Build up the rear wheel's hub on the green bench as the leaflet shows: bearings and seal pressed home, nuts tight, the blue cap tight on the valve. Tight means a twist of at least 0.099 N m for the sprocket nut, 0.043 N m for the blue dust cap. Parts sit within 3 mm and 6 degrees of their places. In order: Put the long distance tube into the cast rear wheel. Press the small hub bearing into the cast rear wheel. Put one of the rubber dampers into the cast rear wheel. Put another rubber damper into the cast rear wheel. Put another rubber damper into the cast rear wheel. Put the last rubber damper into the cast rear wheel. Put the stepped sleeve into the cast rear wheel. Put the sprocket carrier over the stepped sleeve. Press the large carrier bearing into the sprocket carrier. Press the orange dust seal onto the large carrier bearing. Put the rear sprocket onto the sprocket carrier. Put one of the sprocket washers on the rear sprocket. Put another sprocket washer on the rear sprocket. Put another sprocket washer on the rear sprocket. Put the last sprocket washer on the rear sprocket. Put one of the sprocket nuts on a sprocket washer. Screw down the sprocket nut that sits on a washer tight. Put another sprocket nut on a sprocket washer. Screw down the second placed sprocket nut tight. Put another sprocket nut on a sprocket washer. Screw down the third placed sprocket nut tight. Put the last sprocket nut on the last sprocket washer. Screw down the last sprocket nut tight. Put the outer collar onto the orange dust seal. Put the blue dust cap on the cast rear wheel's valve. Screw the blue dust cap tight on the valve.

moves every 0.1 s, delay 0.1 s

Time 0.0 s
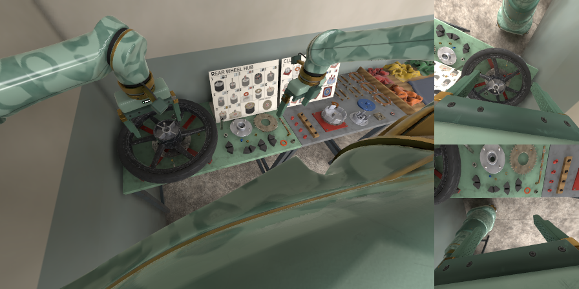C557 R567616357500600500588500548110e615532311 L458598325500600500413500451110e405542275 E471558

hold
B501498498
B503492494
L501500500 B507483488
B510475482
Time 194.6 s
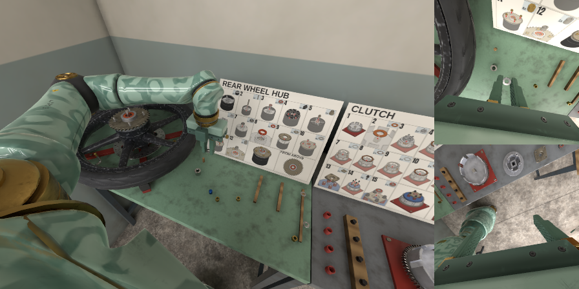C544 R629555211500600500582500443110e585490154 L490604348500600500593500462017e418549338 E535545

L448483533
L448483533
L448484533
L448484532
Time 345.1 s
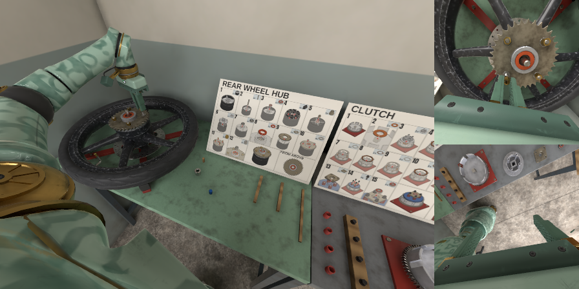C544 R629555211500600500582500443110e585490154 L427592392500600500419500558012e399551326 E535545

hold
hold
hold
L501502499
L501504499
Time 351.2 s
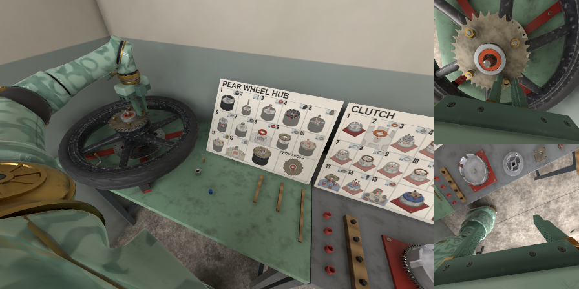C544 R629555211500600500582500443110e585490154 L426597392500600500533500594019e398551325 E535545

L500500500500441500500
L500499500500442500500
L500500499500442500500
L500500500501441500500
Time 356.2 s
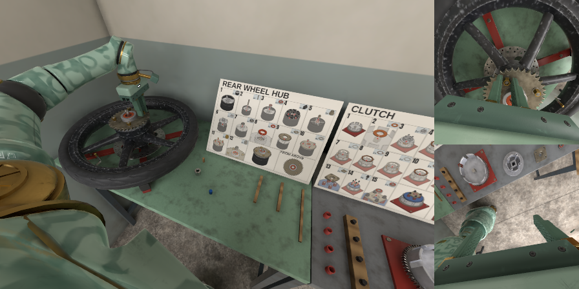C544 R629555211500600500582500443110e585490154 L427597392500600500489500401019e398548325 E535545

L499500499500442500500
L500499500500442500500
L500500500500442500500
L500500500501442501500
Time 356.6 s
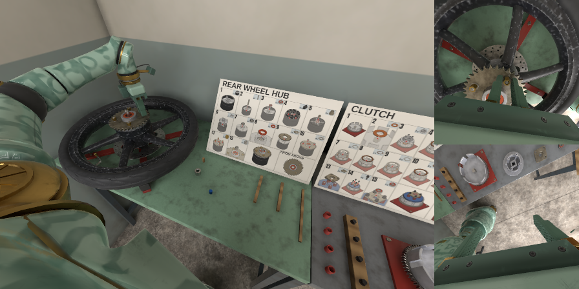C544 R629555211500600500582500443110e586490154 L427597391500600500571500430019e398549325 E535545

L500499499501441501500
L500499499501441500500
L499500500500442500500
L499500500500441500500
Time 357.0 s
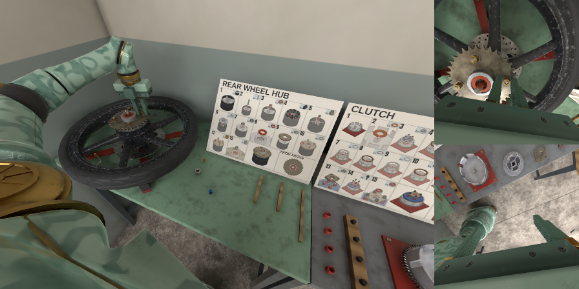C544 R629555211500600500582500443110e585490154 L427597391500600500599500511019e398549325 E535545

L500500500501441500500
L500499500501442500500
L500499499500442500500
L500500499500442500500
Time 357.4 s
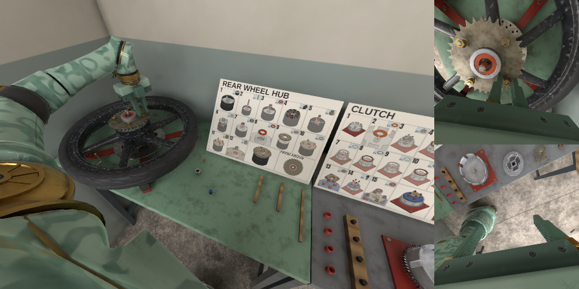C544 R629555211500600500582500443110e585490154 L427597392500600500553500585019e398550325 E535545

L500500500500442500500
L500500500500442500500
L500500500500441500500e500500500
L500500499500441500500
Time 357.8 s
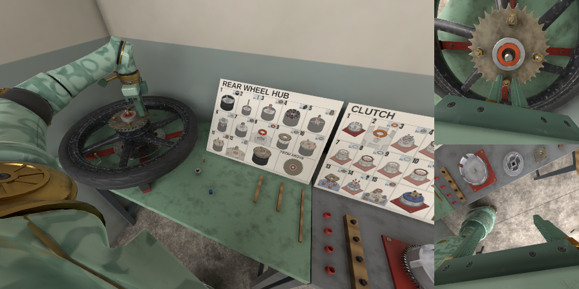C544 R629555211500600500582500443110e585490154 L427597392500600500467500595019e398552326 E535545

L500499499501443501500
L500499500501450500500
L500499500500459500488
L500500499500477500500
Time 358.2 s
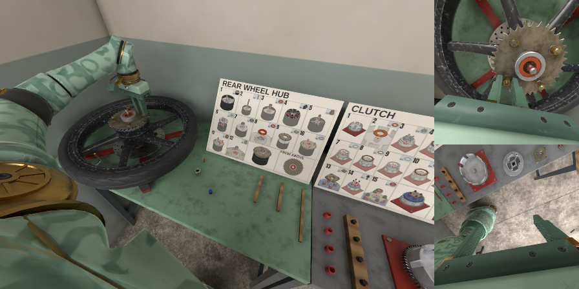C544 R629554211500600500582500443110e585490154 L427597391500600500407500538019e398552325 E535545

L500500500500492500500
hold
hold
hold
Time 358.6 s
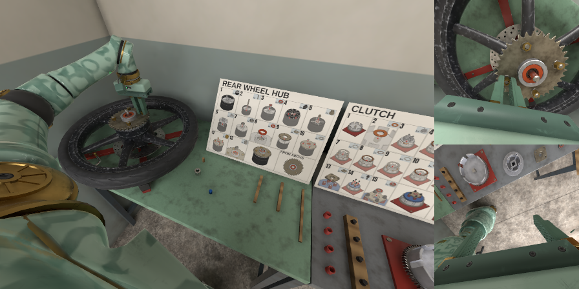C544 R629554211500600500582500443110e585490154 L427596391500600500401500517012e398552326 E535545

hold
hold
L500501500
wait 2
L500501500500525500500
L500501500500549500500
L500501500500557500500
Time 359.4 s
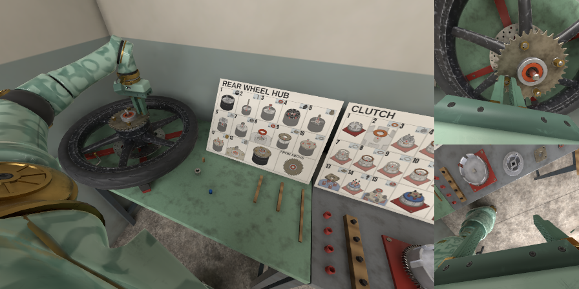C544 R629554211500600500582500443110e585490154 L427597392500600500405500532012e398552326 E535545

L500501500499558500500
L500501500499557500500
L500501500500557500500
L500501500500558500500
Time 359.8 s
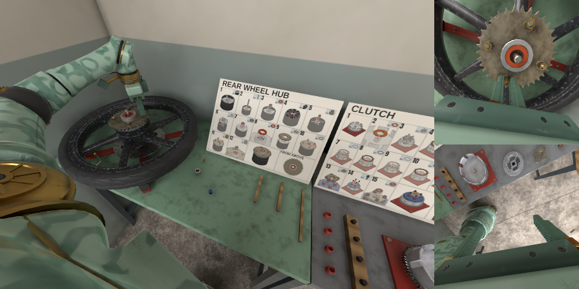C544 R629554211500600500582500443110e585490154 L427597391500600500463500593012e398551326 E535545

L500501500499557500500
L500501500499556500500
L500501500500557500500
L500501500500557500500
